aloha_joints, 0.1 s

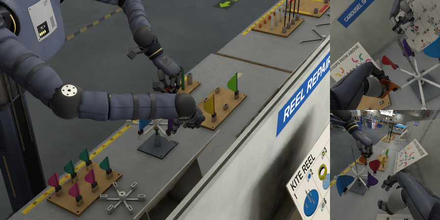R joints 66 20 -78 53 114 -67 -43, 574 -45 209, -40 15 -90, 34 94 0, 33, tips 15 23 124, 24 70 125, 6 70 125, -10 40 66, -21 39 59. L joints 37 56 -66 122 24 -59 56, 468 182 187, 5 -3 -100, -97 25 -5, 0, tips 15 -40 124, 24 -50 125, 6 -51 126, -10 -43 56, -22 -42 51. Torso joints 784. Base. Camera 983 -1290 1139, -29 78 -55, 95 31 -5
[0.640, 0.980, -1.144, 2.122, 0.411, -1.033, 0.981, 0.00, 0.015, -0.040, 0.124, 0.024, -0.050, 0.125, 0.006, -0.051, 0.126, -0.010, -0.043, 0.056, -0.022, -0.042, 0.051, 1.160, 0.354, -1.361, 0.922, 1.995, -1.170, -0.748, 0.34, 0.015, 0.023, 0.124, 0.024, 0.070, 0.125, 0.006, 0.070, 0.125, -0.010, 0.040, 0.066, -0.021, 0.039, 0.059, 0.784, 0.000, 0.000, 0.000]

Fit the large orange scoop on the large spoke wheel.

[0.704, 0.988, -1.189, 2.074, 0.504, -0.939, 0.862, 0.00, 0.015, -0.056, 0.118, 0.022, -0.042, 0.122, 0.006, -0.044, 0.122, -0.010, -0.043, 0.056, -0.021, -0.042, 0.051, 1.161, 0.354, -1.361, 0.921, 1.995, -1.171, -0.748, 0.34, 0.015, 0.022, 0.124, 0.024, 0.071, 0.125, 0.006, 0.071, 0.125, -0.010, 0.041, 0.065, -0.021, 0.039, 0.059, 0.784, 0.000, 0.000, 0.000]
